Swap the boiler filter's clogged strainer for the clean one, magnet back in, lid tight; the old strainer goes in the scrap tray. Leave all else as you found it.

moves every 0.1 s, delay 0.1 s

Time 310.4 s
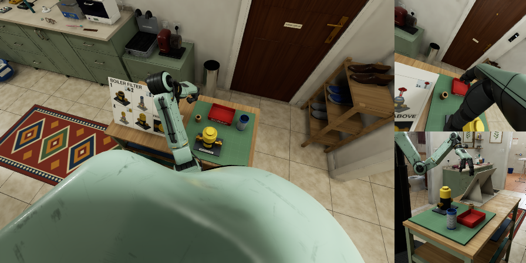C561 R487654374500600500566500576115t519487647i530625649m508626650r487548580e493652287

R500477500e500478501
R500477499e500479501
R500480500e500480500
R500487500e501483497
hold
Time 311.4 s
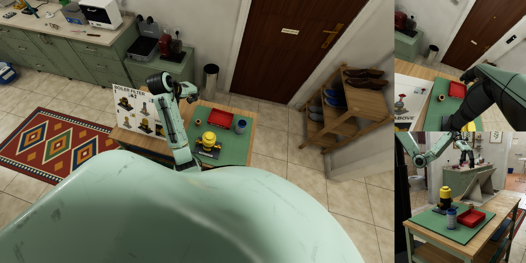C561 R487654374500600500566500576115t519487647i530625649m508626650r487548580e493653286

R513510489500506500500t500506501i500492501m500494500
R520516483500509500500t500509501i500490500m500491500
R526521477500512500500t500511501m500490500
R529524474500514500500t500509501i500496500m500495500
R531525474500514500500t500506500i500497500m500495500
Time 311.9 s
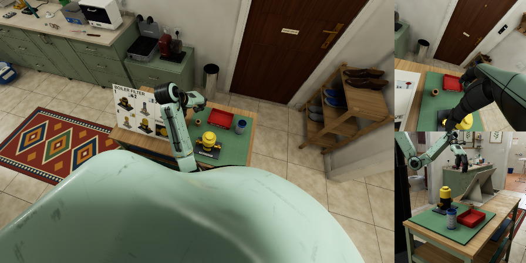C561 R497663365499600500577500564098t520497649i530614650m508615650r487548580e497657279

R531525474500514500500t500496499m500499500
R530525474499515499500t500507501i500491501m500492500r500500497
R528524475499514499500t500497499i500499500m500498500r499500500
R525522477500512500500t500500499r500500501
R520516483500509500500
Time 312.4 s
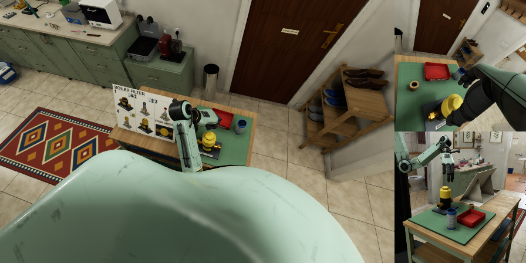C561 R512675352499600500590500543085t520503651i530607651m508609650r487548578e504662264

R513510489499506499500t500501499
R506505495499503499500t500511501i500495501m500494500r500500498
R501502499t500501500i500501500m501500500r499500500
Rt500499500m500501500r500500501
Rr500500501
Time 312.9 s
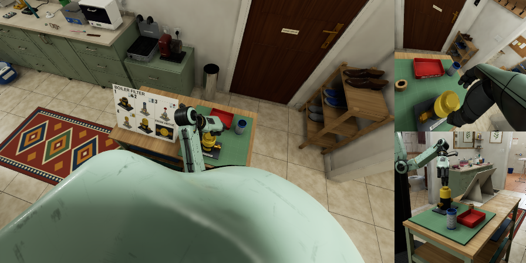C561 R519680347500600500594500534085t520504649i530609650m508609650r486548579e507664258

hold
hold
hold
R500510501500504500500
R500522501500507500500
R500529501500509500500
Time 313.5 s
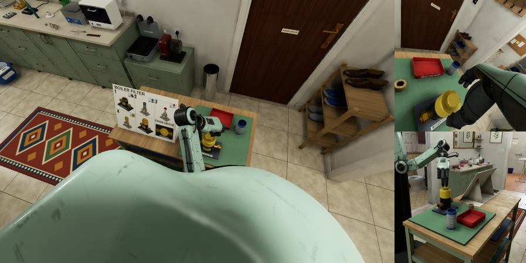C561 R518684347500600500595500530089t519502649i530611650m508610650r486548580e506664258

R500532501500510500500t500501500i500498500m500498500
R500528501501509500500t500504500i500495500m500495500
R500521500501507500500t500508500i500492500m500492500
R500511500500504500500t500510500i500490500m500490500
Rt500509500i500495500m500495500
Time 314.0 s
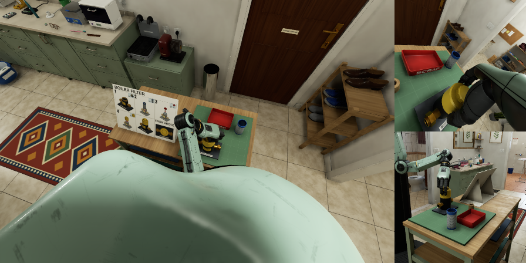C561 R519698347500600500599500514078t520507649i530604650m508604650r486548580e506664257

Rt500503500i501500500m501500500
Rt500503500i500497500m500497500
Rt501517499i499490500m500490499r500500497
R500500500t502531496i499482499m499483497r500500496
Rt502535494i499481498m500481496
Rt502534494r500500497
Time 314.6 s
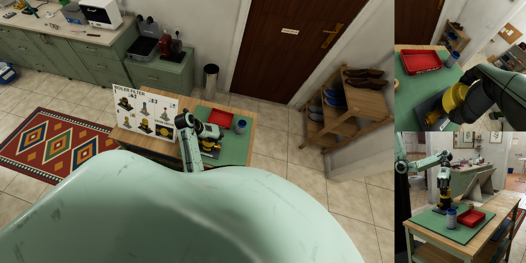C561 R519698347500600500599500514068t520513649i531600650m508600650r486549577e506664258

R500500500500499500500t502529496i499484499m500484497r500500497
R500500500500491500500t501525497i499486499m500486498r500500497
R500500500500483500500t501522497i499488499m500488498r500501497
R499500501500474500500t499519498i499489499m500490498r500501497
R499500501500466500500t497517498i500490499m500491498r500501497
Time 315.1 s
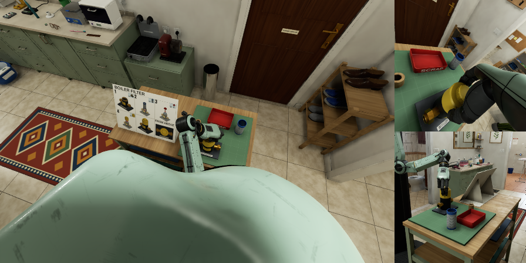C561 R519698347500600499595500531068t522512649i530600650m508599650r486549572e507664254

R499500501501463500500t497516498r500501497
R499499500501464500500i500491500m501492499r500501497
R500499500501466500500t500516499r500501498
R500499500501468501500t501515499i499493500r500501499
R500499500501470501500r500501499
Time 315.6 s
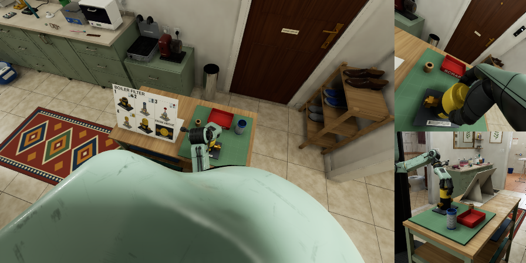C561 R519698348500600499555500584069t519511649i531599650m508599650r486551568e510665239

R500500500501471500500t502517499
R500500500500471500500i500492500
R500500500500472500500
R500500500500472500500
R500500500500471500500
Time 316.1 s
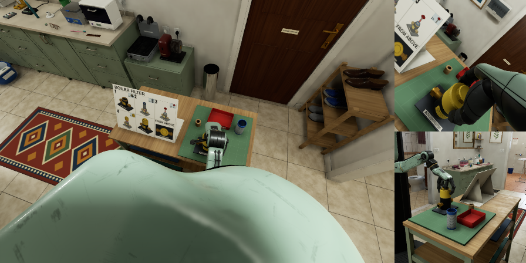C561 R519698347500600500502500600069t519511649i531599650m508599650r486552567e509665235

R500500501500469500500
R499500501499468500500
R500500501499466500500
R500500501499465501500
R499500501499465501500
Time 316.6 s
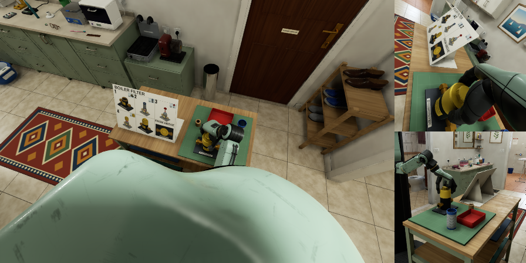C561 R519698348500600501443500582069t520511649i531598650m508599650r486552567e512665246

R499500501499464500500
R499500501499464500500
R499500501499467500500t499510500i499496500m500496500
R499500501499473500500t500501500i500499500m500499500
R499500501499482500500t499500500i500501500m500501500
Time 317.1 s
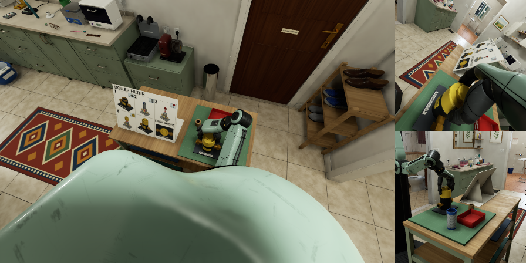C561 R518698347500600501407500536069t521510649i531598650m508598650r486552567e519662264

R500500500499492500500t499500500
Rt499500500i500501500m500502500
Rt499499500i500501500m500502500
Rt499496500i500505500m500505500
R500501500500503500500t499494500i500508500m500508500r500498505
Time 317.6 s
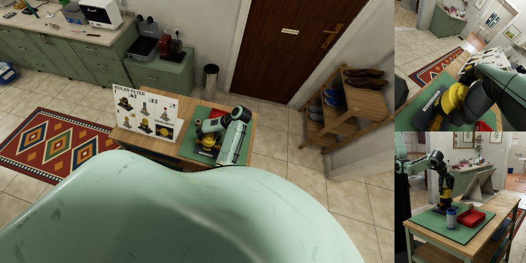C561 R519698347500600500402500520073t521508649i531600650m508600650r486552567e521661268

R500501500500511500500t499496500i500506500r500499506
R500500500500520500500t499499500r500499506
R500500499500530500500t499501500r500499507
R500500498500537500500
R500500499500538500500t500501500r500499505
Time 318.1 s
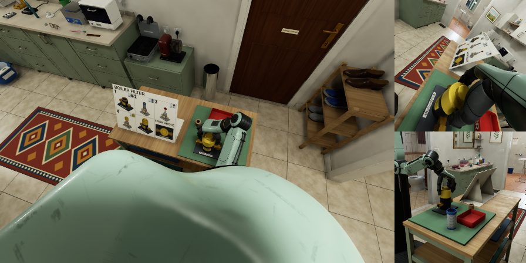C561 R519698347499600499416500554084t519504649i531607651m508608650r486549576e518663260

R499500500500538499500
R500500500501537499500
R500500499501535499500
R500500499501533500500
R500500499501531500500
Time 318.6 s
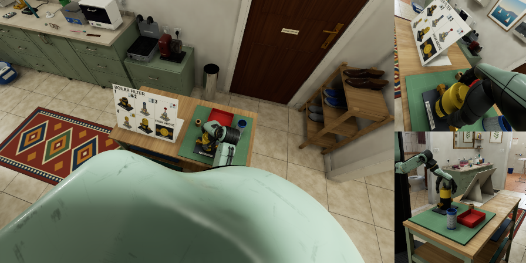C561 R519698347499600499471501596084t519504649i531607651m508608650r486549580e511665242

R500500499500530499500
R500500500500529499500
R500500501501528499500
R500500500500529499500
R500500499500529500500
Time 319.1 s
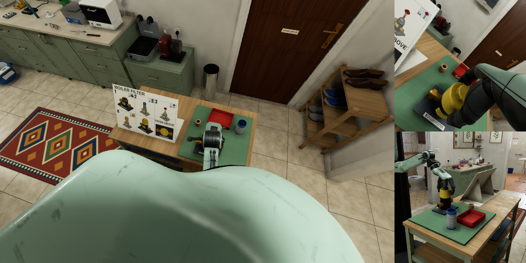C561 R519698347500600500528500596084t519504649i531607651m508608650r486549580e510665235

R500501500500529500500
R500501500500531500500
R499500501500533499500i499502500m500499500
R499500500499529499500t500504500i499498500m500496500
R500500500499523500500t500507500i500494500m500492500
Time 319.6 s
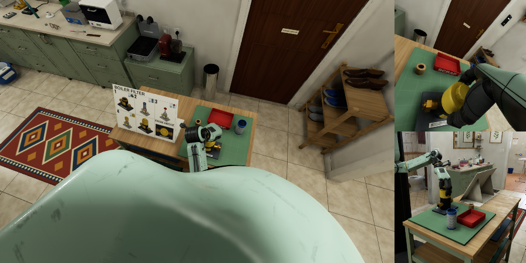C561 R519698347500600501574500568084t519504649i531608651m508608650r486549580e510665241

R500500500499514500500t500509500i500491500m500495500
R500500500t500504500i500492500m500495500
R500499500499494500500t500498500i500497500m500496500
R500500500500483500500t501509500m500494499r500500499
R500500500500475500500t501525497i499491499m500489497r500500496
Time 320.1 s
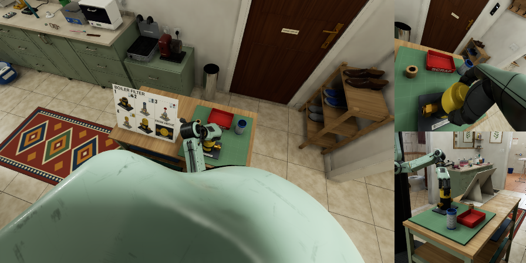C561 R519698347500600500583500556071t519510649i531601651m508600650r486549580e509665246

R500500499500469500500t502539493i499484498m499484496
R500499500501467501500t502535494r500500496
R500499500501469501500t501532495m500483497r500500497
R500499500501470500500t501526497i499487499m500486498r500500497
R500499500500471500500t500520497i499490499m500489498r500501497
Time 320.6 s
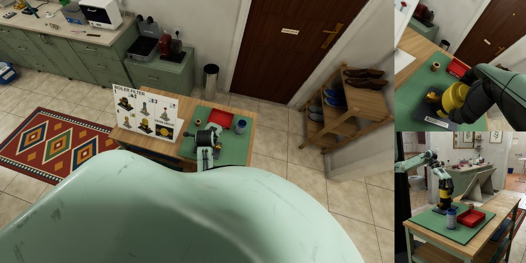C561 R519698347500600500539500592067t520513649i531600650m508599650r487549574e510665235

R500499500500472500500t500516499i499492500m500491499r500501497
R500499500501471500500t500513499i500494500m500492499r500501497
R500499500501471500500t500512499m501493499r500501497
R500500500500471500500t500514499m501492499r500501497
R500500500500469500500t500515499i500493500r500501498
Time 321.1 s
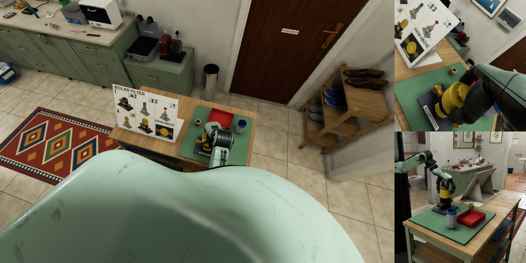C561 R519698347500600500489500599068t519512649i531600650m508600650r486550570e509665237

R500500500499466501500t500516499m500491499r500501499
R499500500499464501500t501516499i499492500
R499500500500463500500
R500500499500462500500i499493499
R500500499499462500500
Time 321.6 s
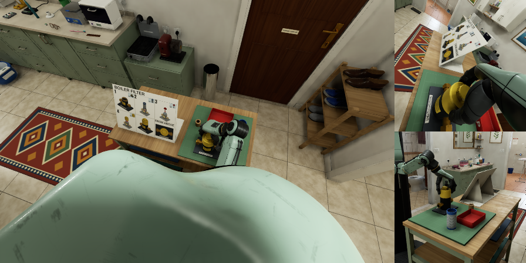C561 R519698347500600501430500572068t519512649i531600650m508599650r486552568e514665251

R500500500499465500500t501509500i500496500m500495500
R500500500499472500500t500501500i500499500m500499500
R500500499499481500500t500499500i500500501m500501500
Ri500501500
Rt500499500m500501500
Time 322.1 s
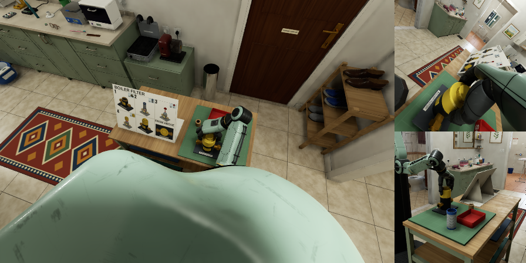C561 R519698347500600500402500520071t519510649i531601651m508601650r486552568e520661267

R500500500500500500500t500499500i500501500m500501500
Rt500496500i500504500m500505500
Rt500494500i500507500m500508500r500498505
R500499500500502500500t501495500i500505500m500506500r500497508
R500499500500510500500t501498500r500497508
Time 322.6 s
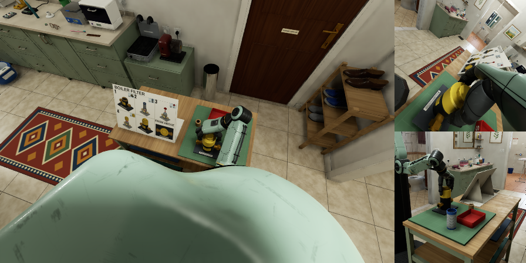C561 R519698347500600500402500520080t518507649i531605650m508606650r486551569e520661268

R500500500500520500500r500499506
R500500499500529500500m500499500r500500504
R500500499500536500500
R500500500501539500500r500500502
R500500500501539500500
